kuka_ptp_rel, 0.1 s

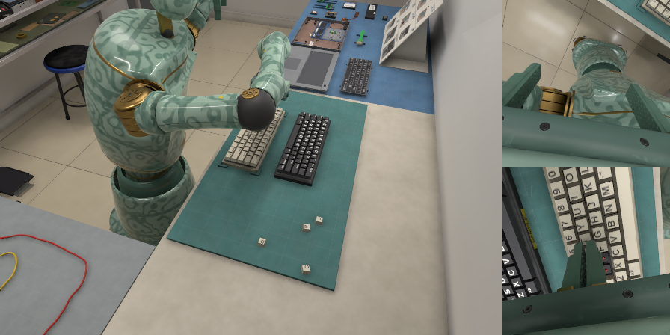R joints 124 18 -90 107 -121 131 -34, 462 -75 60, -7 -25 -97, -97 26 0, 4. L joints 157 43 -69 118 -89 146 -144, 301 176 292, 0 0 -100, 0 -100 0, 110. Torso joints 129. Base. Camera 479 -936 697, -5 71 -70, 100 7 0

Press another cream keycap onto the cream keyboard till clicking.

R: PTP_REL {A1 -0.36, A2 0.03, A3 -0.18, A4 0.05, A5 -0.20, A6 -0.31, A7 0.18}
R: GRIP(6.8)
